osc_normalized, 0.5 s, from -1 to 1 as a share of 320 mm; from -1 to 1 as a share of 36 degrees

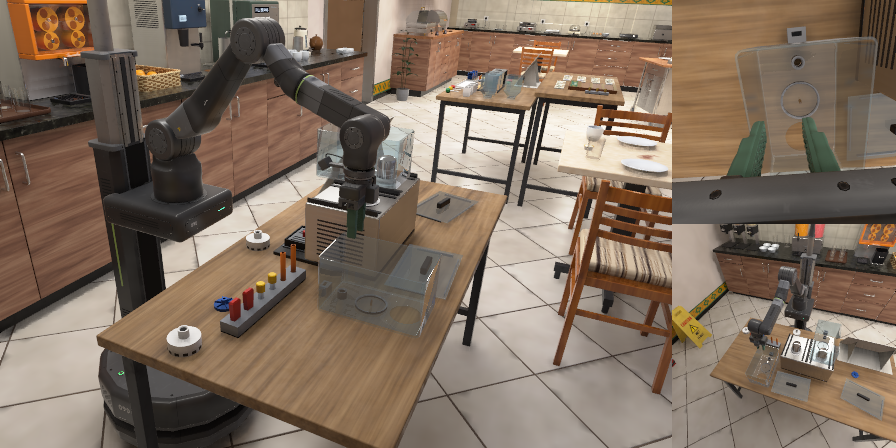R 699 -124 218, 0 0 -100, -2 100 0, 34. Base. Camera 1094 -1104 714, -38 83 -42, 90 43 4

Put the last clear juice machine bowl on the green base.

[0.041, -0.126, -0.107, 0.000, 0.000, 0.000, 0.38, 0.000, 0.000, 0.000]
